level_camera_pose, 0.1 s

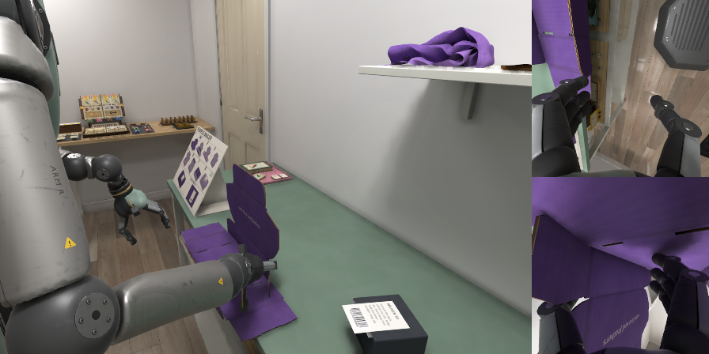R -39 547 738, 14 55 82, -99 15 6, 90, tips 0 -55 145, 23 53 147, 0 52 147, -23 53 147. L -367 513 877, 31 94 16, -82 35 -45, 89, tips 0 55 145, 23 -53 147, 0 -53 147, -23 -53 147. Base. Camera 591, 0 36 93, 100 1 0
R490637434514555582401515506090t500500500i500500500m500500500r500500500 L408628469531594516418535455089t500500500i500500500m500500500r500500500 B500500500

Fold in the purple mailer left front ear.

R491640435518555582402520508088t500502500i500497502 L409629470531594517417535456090m500499500r500499500
